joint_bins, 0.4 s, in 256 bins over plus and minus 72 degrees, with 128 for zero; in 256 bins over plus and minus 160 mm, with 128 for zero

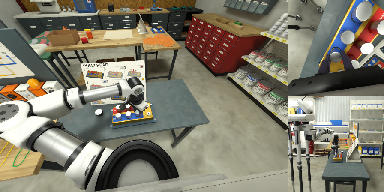R joints -68 101 92 139 84 80 -24, 558 -10 87, 0 -1 -100, 72 69 -1, 32. Torso joints 668. Base. Head -7 50. Camera 246 -10 606, 64 -8 -76, -12 -99 0

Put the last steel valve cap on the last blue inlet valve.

128 124 126 128 129 132 218 52 127 128 128 128 128 128
